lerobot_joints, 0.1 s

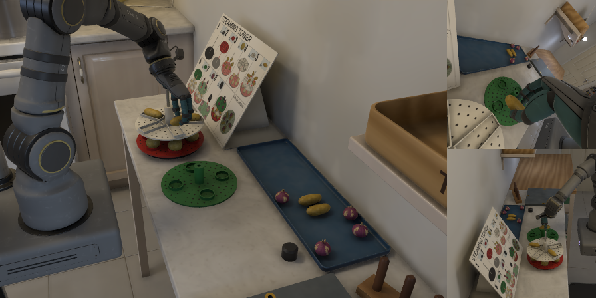R joints -30 13 14 108 -36 81 131, 377 157 138, 1 0 -100, 29 -96 1, 20, tips 13 24 104, 18 56 105, 3 56 106. Torso joints 524. Base. Camera 145 -779 639, 29 80 -53, 94 -34 1
{"j1.pos": -29.8, "j2.pos": 12.7, "j3.pos": 14.5, "j4.pos": 108.1, "j5.pos": -36.1, "j6.pos": 81.3, "j7.pos": 130.5, "grip.pos": 24, "thumb_x.pos": 13.0, "thumb_y.pos": 23.6, "thumb_z.pos": 104.5, "index_x.pos": 17.6, "index_y.pos": 56.1, "index_z.pos": 105.1, "middle_x.pos": 2.9, "middle_y.pos": 55.7, "middle_z.pos": 105.6, "t1.pos": 523.8, "forward.pos": 0.0, "left.pos": 0.0, "turn_left.pos": 0.0}

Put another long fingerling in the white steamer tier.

{"j1.pos": -36.3, "j2.pos": 15.9, "j3.pos": 18.7, "j4.pos": 104.8, "j5.pos": -33.9, "j6.pos": 85.8, "j7.pos": 137.1, "grip.pos": 6, "thumb_x.pos": 13.1, "thumb_y.pos": 29.7, "thumb_z.pos": 103.2, "index_x.pos": 17.5, "index_y.pos": 53.1, "index_z.pos": 104.3, "middle_x.pos": 3.1, "middle_y.pos": 53.4, "middle_z.pos": 104.8, "t1.pos": 523.8, "forward.pos": 0.0, "left.pos": -0.1, "turn_left.pos": 0.0}
